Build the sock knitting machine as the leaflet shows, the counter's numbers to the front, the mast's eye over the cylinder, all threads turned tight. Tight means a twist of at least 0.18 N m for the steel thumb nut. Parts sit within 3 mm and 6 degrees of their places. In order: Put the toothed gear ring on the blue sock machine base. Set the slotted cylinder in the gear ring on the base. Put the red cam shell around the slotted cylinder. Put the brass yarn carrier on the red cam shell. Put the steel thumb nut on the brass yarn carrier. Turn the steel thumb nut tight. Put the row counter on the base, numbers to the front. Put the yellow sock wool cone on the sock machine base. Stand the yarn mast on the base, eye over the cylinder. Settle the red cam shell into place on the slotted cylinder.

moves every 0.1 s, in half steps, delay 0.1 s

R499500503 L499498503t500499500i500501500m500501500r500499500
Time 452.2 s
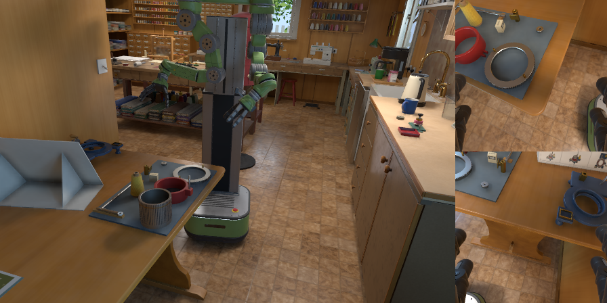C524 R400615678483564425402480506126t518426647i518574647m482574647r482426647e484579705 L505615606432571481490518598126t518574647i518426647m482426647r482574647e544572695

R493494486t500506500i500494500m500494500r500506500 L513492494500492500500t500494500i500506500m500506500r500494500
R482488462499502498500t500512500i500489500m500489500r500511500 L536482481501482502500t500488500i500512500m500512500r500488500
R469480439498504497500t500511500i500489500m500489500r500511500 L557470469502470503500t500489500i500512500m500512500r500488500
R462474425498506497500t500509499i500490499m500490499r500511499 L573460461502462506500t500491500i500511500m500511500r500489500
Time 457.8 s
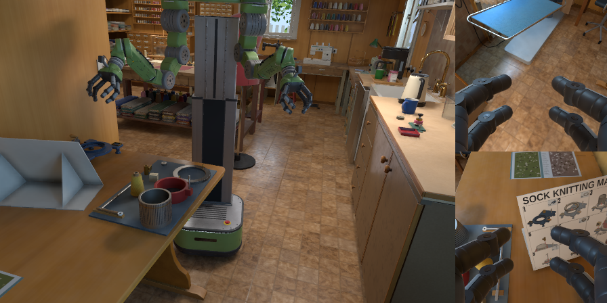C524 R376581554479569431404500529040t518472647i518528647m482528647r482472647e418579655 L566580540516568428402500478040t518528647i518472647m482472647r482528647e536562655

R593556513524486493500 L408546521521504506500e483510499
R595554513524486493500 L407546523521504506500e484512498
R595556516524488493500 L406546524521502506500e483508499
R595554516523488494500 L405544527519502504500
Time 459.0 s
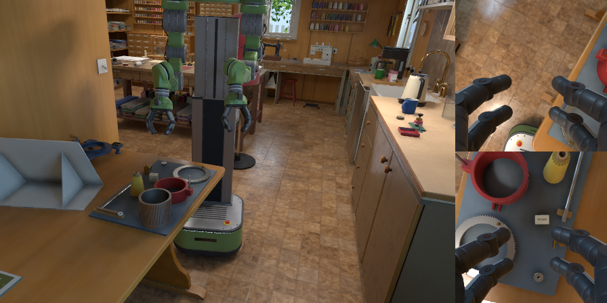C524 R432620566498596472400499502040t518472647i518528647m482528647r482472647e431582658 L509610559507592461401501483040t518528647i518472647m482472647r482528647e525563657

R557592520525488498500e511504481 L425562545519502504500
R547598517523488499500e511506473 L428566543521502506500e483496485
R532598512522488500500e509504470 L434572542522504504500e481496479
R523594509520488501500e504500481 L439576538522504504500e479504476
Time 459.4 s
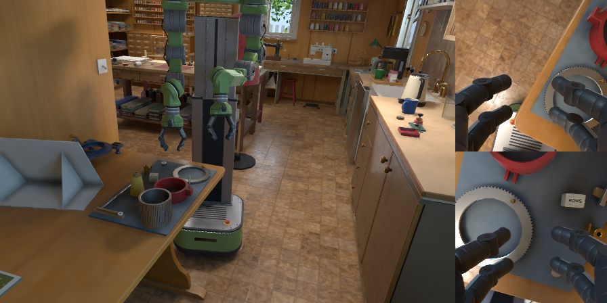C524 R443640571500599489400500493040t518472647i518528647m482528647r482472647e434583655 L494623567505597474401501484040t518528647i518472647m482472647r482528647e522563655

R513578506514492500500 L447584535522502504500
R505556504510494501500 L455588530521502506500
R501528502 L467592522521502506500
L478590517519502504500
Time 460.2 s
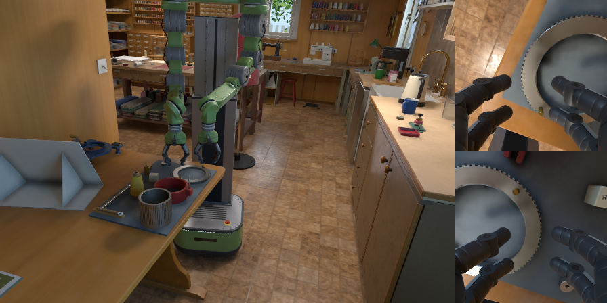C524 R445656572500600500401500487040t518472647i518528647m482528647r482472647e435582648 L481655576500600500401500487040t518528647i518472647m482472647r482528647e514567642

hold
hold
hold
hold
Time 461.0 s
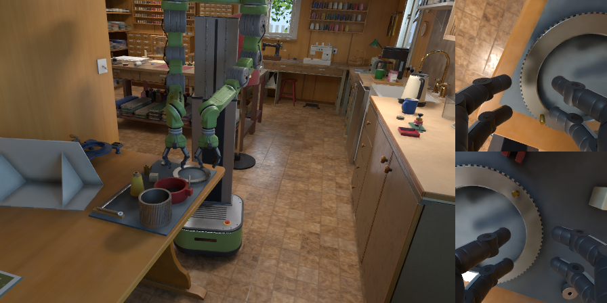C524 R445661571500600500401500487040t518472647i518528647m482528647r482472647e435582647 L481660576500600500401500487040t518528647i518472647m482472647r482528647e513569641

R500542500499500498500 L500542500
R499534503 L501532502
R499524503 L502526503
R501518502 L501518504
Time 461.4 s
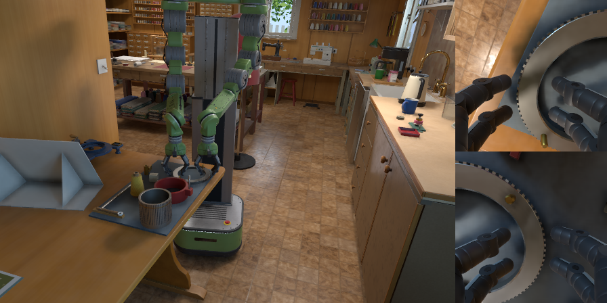C524 R445669571501600500401501487040t518472647i518528647m482528647r482472647e436583644 L481669576500600501401501487040t518528647i518472647m482472647r482528647e511571637

L499508503
R501502502
hold
Lr500501500
Rt500503500i500497500m500497500r500503500 Lt500497500i500503500m500503500r500497500
Rt500505500i500495500m500495500r500505500 Lt500495500i500506500m500505500r500495500
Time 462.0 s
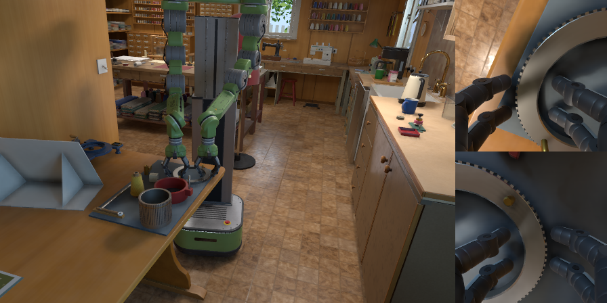C524 R445671571500600500401500487040t518472647i518528647m482528646r482472647e436583644 L481671576500600500401500487040t518528647i518472647m482472647r482527646e511571637

Rt500505500r500505500 Lt500495500
Rt500505500i500495500m500495500r500505500 Lt500495500i500506500m500505500r500495500
Rt500505500i500495500m500495500r500505500 Lt500495500i500501499m500505500r500495500
Rt500505500i500495500m500495500r500505500 Lt500495500i500500499m500505500
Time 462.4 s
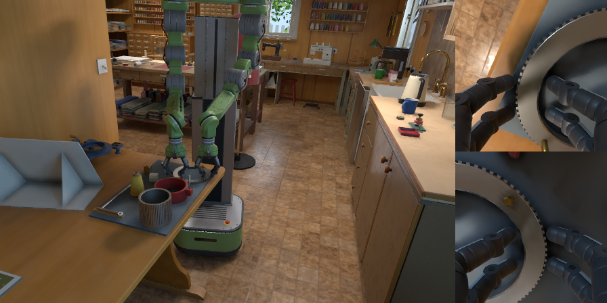C524 R445671571500600500401500487028t518479646i518523647m482523646r482477647e436583644 L481671576500600500401500487030t518522647i518476647m482476647r482523646e511571636

Rt500505500i500495500m500495500r500505500 Lt500495500m500505500r500495500
Rt500505500i500495500m500495500r500505500 Lt500495500m500505500r500495500
Rt500502500i500495500m500495500r500505500 Lt500495500m500505500
Rt500499500i500500499m500501500r500505500 Lt500500499m500505500r500495500
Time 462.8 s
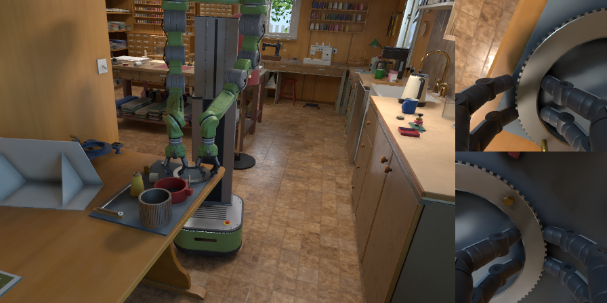C524 R445671571501600500401500487020t518483647i518519647m482519647r482483647e436583644 L481670575500600500401500487026t518517647i518475647m482480647r482518646e511571637

Rt500507497i500491497m500491497r500509497 Lt500501500m500501500r500495500
Rt500522490i500472486m500472487r500527486 Lt500499500r500499500
Rt500532482i500456473m500456473r500541473 Lt500485495i500519494m500520492r500481492
Rt500535479i500453467m500453467r500545467 L502504503t500472486i500537482m500538479r500464479
Rm500454468 Lt500465478i500545471m500548466r500455466
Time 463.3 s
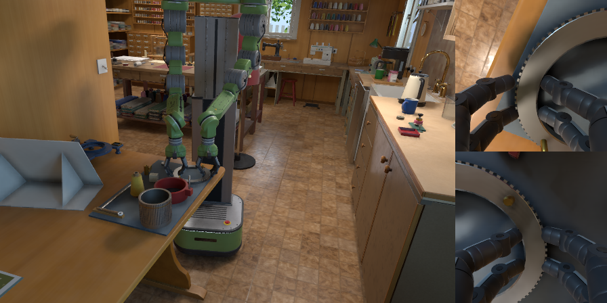C524 R445671571501600500401501487016t518485646i518517646m482517646r482486646e436583643 L481671575500600500401500487020t518515647i518479646m482481647r482515646e511571637

Ri500454468 L502502503500500500500i500542474r500456467
Li500541474
Rr500544468 Lm500546468r500457468
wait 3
R499494503 L502494503
R499486503 L502488503
R501474502 L503476501500500500500
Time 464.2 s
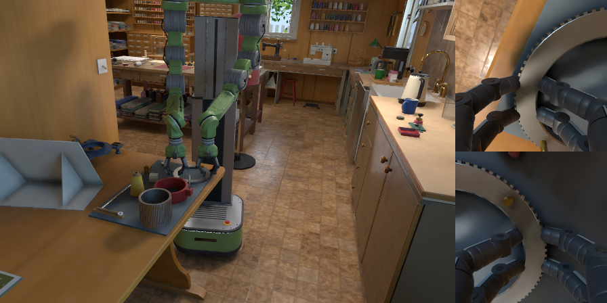C524 R445671571501600500401501487015t518486646i518516646m482517646r482486646e436583644 L481671576500600500401500488015t518513645i518482644m482482646r482513645e511571637

R501460502500502500500 L502462499500502500500
R502442503500506500500 L505442497500506500500
R504426502498510501500 L506426491500510500500
R513412498498516501500 L516412480500516500500
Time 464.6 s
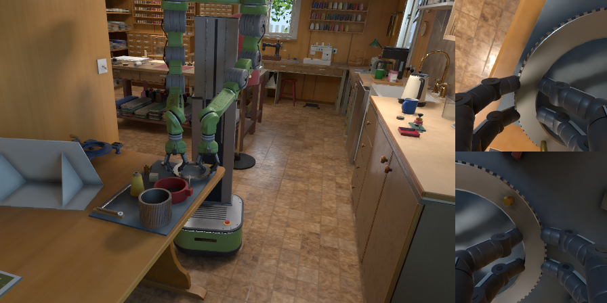C524 R445665572501600500401501489015t518486646i518516646m482517646r482486646e435583646 L481665575500600500401500490015t518513645i518482644m482482646r482513645e512570639

R523406494500522500500e508488494 L526406466500520500500
R541416482500528500500e514482478 L542416448500526500500
R557436474500532500500e522474464 L556436436500532500500
R567454470502532499500e527470458 L563454429500532500500e514482450
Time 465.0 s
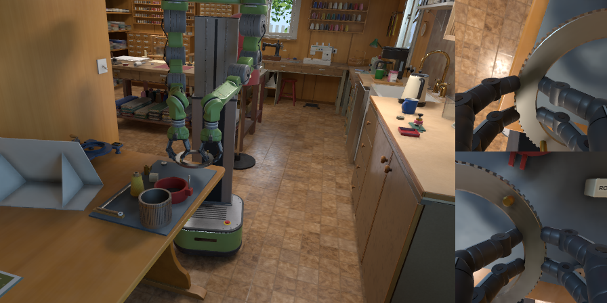C524 R450648570500600499400500504015t518486646i518516646m482517646r482486646e437581647 L486648569500600500400499504015t518513645i518482644m482482646r482513645e515565638

R568460472502530499500 L562460435500530500500
R554462481500526500500 L549462451499524498500
R538462489498518501500 L534464468499518498500
R519476499500510500500 L516476487499510498500
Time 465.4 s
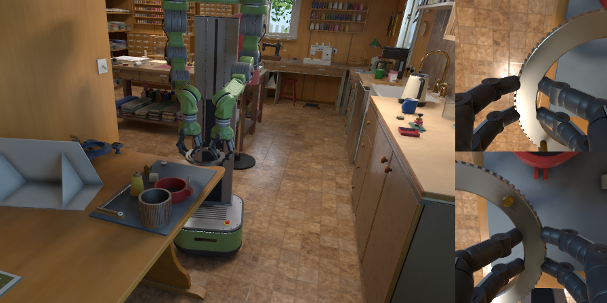C524 R463640564500600500403500525015t518486646i518516646m482516646r482486646e442576640 L497641556499600501403499525015t518513645i518482644m482482646r482513645e517561629

hold
L499492503t501468480m499547468r499457469
hold
hold
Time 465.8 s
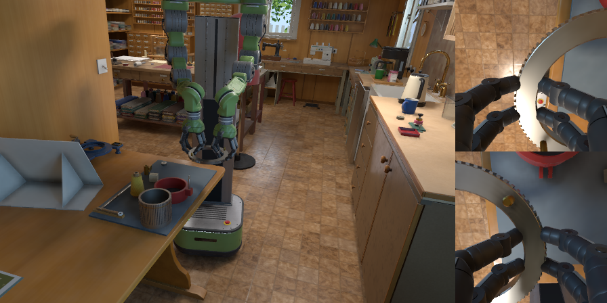C524 R465638564500600500404500529015t518486646i518516646m482516646r482486646e443574639 L500638554500600501404500529015t518513645i518482644m482482646r482513645e518560627

B501497494
B501491484
B501484471
B502478459
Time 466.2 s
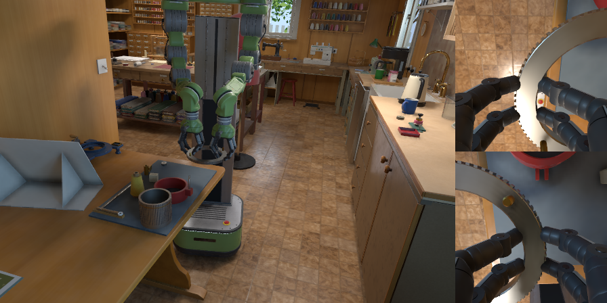C524 R462638564500600500405500531015t518486646i518516646m482516646r482486646e441574639 L496638553500600501405499531015t518513645i518482644m482482646r482513645e515560626

B502473448
B502468439
B502463431
B502460424
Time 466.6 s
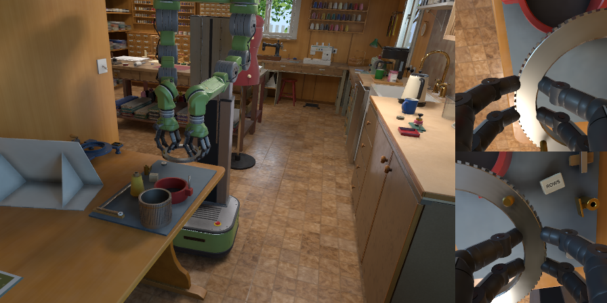C524 R433638568500600500410500544015t518486646i518516646m482516646r482486646e423574646 L465638553500600501410500544015t518513646i518482644m482482646r482513645e494560623

B502458420
B502457417
B502456417
B502457419
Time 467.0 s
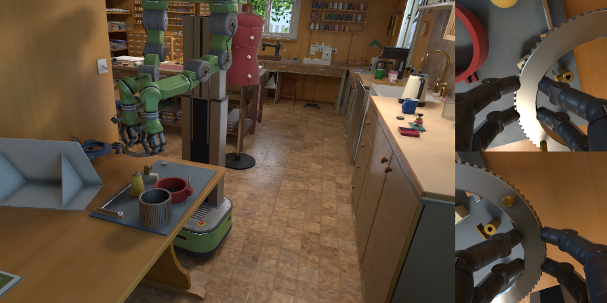C524 R388638583500600500422500563015t518486646i518516646m482516646r482486646e396574661 L416638561500600501422500563015t518513646i518482644m482482646r482513645e461560623

B502459422
B502462427
B502465434
B502470443
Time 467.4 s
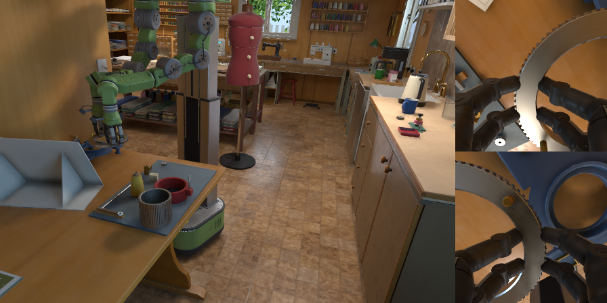C524 R348638608501600500438501579015t518486646i518516646m482516646r482486646e373574682 L370638580501600500438500579015t518513646i518482644m482482646r482513645e428560630

B502475453
R504494499t502534479i499454468m499455468r499544468 L506496498 B501481464
Ri499454468m499455468r499544468 B501487476
Ri499454468m499455468r499544468 B501494488
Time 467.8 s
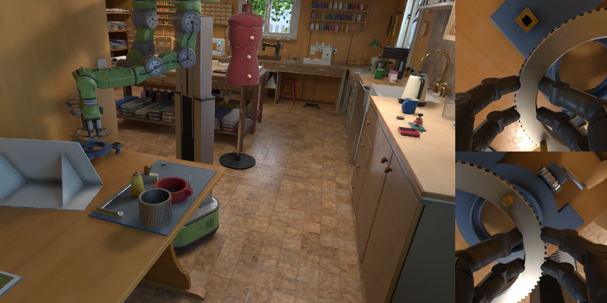C524 R326638629501600500450501586015t518486646i518516646m482517646r482486646e361574698 L344638598501600500450500587015t518513645i518482644m482482646r482513645e408560639

Ri499454468m499455468r499544468
Ri499454468m499455468r499544468
Ri499454468m499455468r499544468 Li499541474m499547468r499457470
Ri499454468m499455468r499544467 Li499541474m499547468r499457470
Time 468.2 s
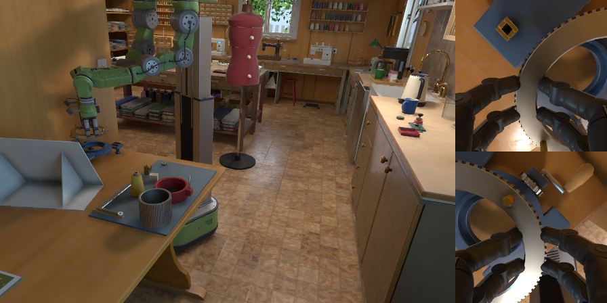C524 R323638631500600500451500587015t518485646i518516646m482517646r482486646e360574700 L341638600500600500452500588015t518513645i518482644m482482646r482513645e405560640

Ri499454468m499455468r499544468 Li499541473m499547467r499457469
Ri499454468m499455468r499544468 Li499541473m499547467r499457469
Ri499454468m499455468r499544468 Li499541474m499547468r499457470
Ri499454468m499455468r499544468 Li499541474m499547468r499457470
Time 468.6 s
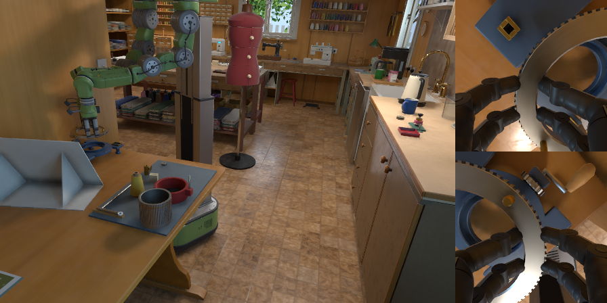C524 R323638631500600500451500587015t518485646i518516646m482517646r482486646e360574700 L341638600500600501452500588015t518513645i518482644m482482646r482513645e405560640

Ri499454468m499455468r499544467 Li499541474m499547468r499457470
Ri499454468m499455468r499544467 Li499541473m499547467r499457469
R502500503i499454468m499455468r499544468 L502500503i499541473m499547467r499457469
R502516506i499454468m499455468r499544468 L501516504i499541474m499547468r499457470
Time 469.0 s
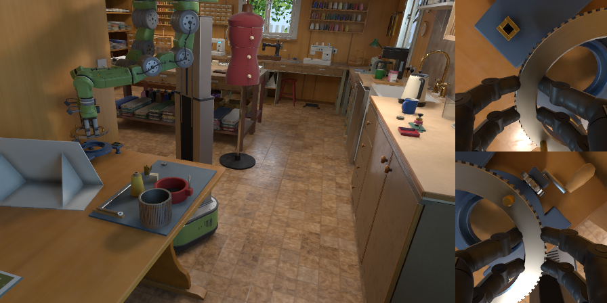C524 R323638631500600500451500587015t518485646i518516646m482517646r482486646e360574700 L341638600500600501452500588015t518513645i518482644m482482646r482513645e405560640

R502532506i499454468m499455468r499544468 L502532506i499541474m499547468r499458470
R500548507i499454468m499455468r499544467 L502546506t502468480i499541474m499547468r499458470
R500552507i499454468m499455468r499544467 L502550506498500501500i499541474m499547468r499458470
R503546508498502501500i499454468m499455468r499544468 L502546506i499541474m499547468r499458470
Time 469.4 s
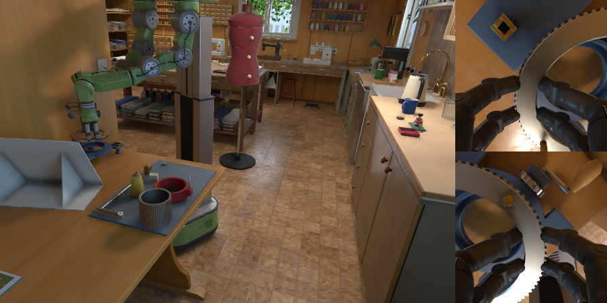C524 R323645632500600500451500587015t519485646i518516646m482517646r482486646e359575700 L341645601501600501452500588015t518513646i518482644m482482646r482513645e404562640

R504530507i499454468m499455468r499544468 L501530504i499541473m499547467r499457469
R503512505i499454468m499455468r499544468 L502512503498500501500i499541473m499547467r499457469
R502500503i499454468m499455468r499544467 Li499541474m499547468r499458470
Ri499454468m499455468r499544467 Li499541474m499547468r499458470
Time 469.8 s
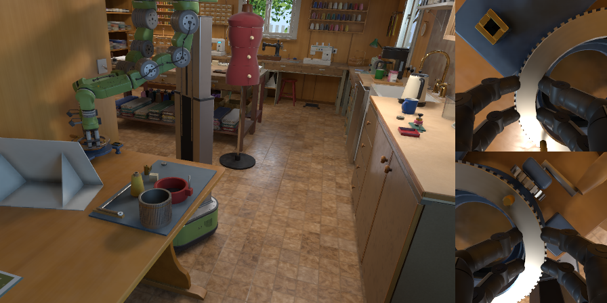C524 R323653633500600500452500588015t519486646i518516646m482517646r482486646e360577701 L340653601501600500452500588015t519513646i518482644m482482646r482513645e403564639

Ri499454468m499455468r499544467 Li499541474m499547468r499458470
R502498503i499454468m499455468r499544468 L501498502i499541474m499547468r499458470
R502508503i499454468m499455468r499544468 L502506503i499541474m499547468r499458470
R503514505i499454468m499455468r499544467 L502514503498500501500i499541474m499547468r499458470
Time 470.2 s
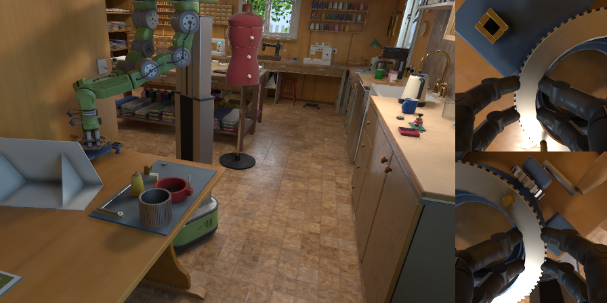C524 R323653633500600499452500588015t519486646i518516646m482516646r482486646e360577701 L340653601500600500452500588015t519513646i518482644m482482646r482513645e403564640

R503512505i499454468m499455468r499544467 L502514503i499541474m499547468r499458470
R502508503i499454468m499455468r499544467 L501508502i499541474m499547468r499458470
R501506502i499454468m499455468r499544467 L503504501500500500500i499541474m499547468r499458470
R502504503i499454468m499455468r499544467 L504504502t500468480i499541473m499547467r499458470
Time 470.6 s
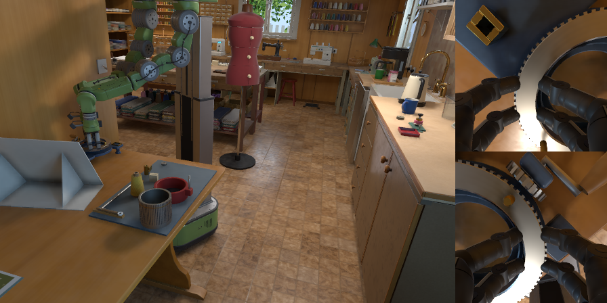C524 R323656633500600500452500588015t519486646i518516646m482517646r482486646e359577700 L340656602500600500453500588015t519513646i518482644m482482646r482513645e403565639

Ri499454468m499455468r499544467 Li499541474m499547468r499458470
Ri499454468m499455468r499544467 Li499541474m499547468r499458470
Ri499454468m499455468r499544467 Lt501468480i499541473m499547467r499458470
Ri499454468m499455468r499544467 Li499541473m499547467r499458470
